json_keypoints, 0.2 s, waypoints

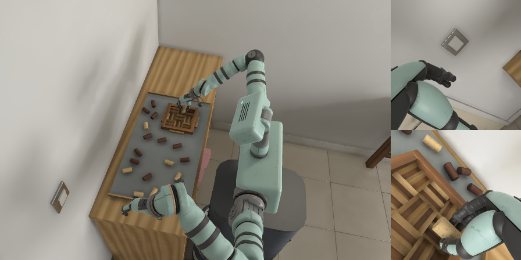R 423 -434 53, -2 1 -100, 100 0 -2, 18, tips 12 25 104, 17 55 105, 3 55 105. L 404 353 455, 0 0 -100, -100 0 0, 81, tips 13 10 103, 18 -89 104, 3 -90 105. Base. Camera 242 696 1367, 6 -60 -80, -98 -18 7
{"right": {"points": [425.1, -435.2, 173.2, 404.2, -434.0, 53.5, 441.9, -434.0, 52.9], "thumb": [12.4, 24.6, 104.2], "index": [17.2, 54.7, 105.2], "middle": [3.3, 55.1, 105.5]}, "left": {"points": [403.5, 353.0, 574.9, 353.3, 353.5, 454.8, 453.9, 353.3, 454.9], "thumb": [12.7, 10.4, 103.3], "index": [17.8, -89.1, 104.3], "middle": [3.4, -89.5, 105.2]}, "base": [0.0, 0.0, 0.000]}

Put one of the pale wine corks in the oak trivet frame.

{"right": {"points": [426.5, -435.2, 161.2, 411.7, -433.8, 41.6, 434.5, -433.8, 40.9], "thumb": [12.8, 32.5, 102.2], "index": [17.8, 49.6, 104.5], "middle": [3.4, 52.0, 104.5]}, "left": {"points": [403.7, 353.1, 574.9, 353.4, 353.4, 454.9, 454.0, 353.2, 454.9]}, "base": [0.0, 0.1, 0.000]}
